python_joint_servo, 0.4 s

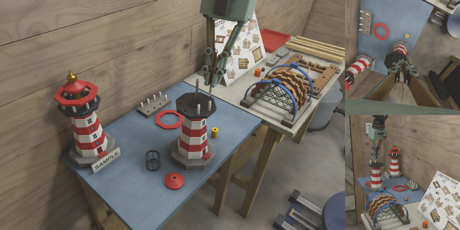R joints -34 39 93 20 44 -84, 698 538 297, -5 25 -97, -97 -24 -1, 6. Torso joints 179. Camera 375 1061 664, 52 -57 -64, -74 -67 0
arm.servo_j([-0.586, 0.677, 1.628, 0.343, 0.766, -1.464])
arm.gripper.move(0.006)
torso.move(0.179)

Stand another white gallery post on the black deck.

arm.servo_j([-0.603, 0.686, 1.642, 0.358, 0.755, -1.486])
arm.gripper.move(0.000)
